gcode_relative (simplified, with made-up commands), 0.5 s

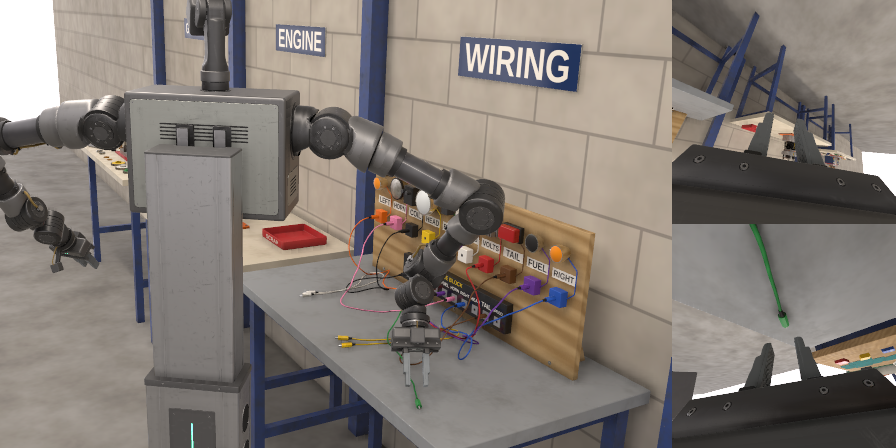R -29 -483 59, -64 -9 -76, 15 -99 -1, 30. L 382 487 137, 69 -18 -71, 26 97 0, 30. Base. Camera -1596 -483 865, 95 12 -27, 13 -99 3

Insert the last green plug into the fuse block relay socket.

T1 G91 G1 X-1.5 Y-1.5 Z-5.6 A-0.1 B-0.3 C0.5 S29.7
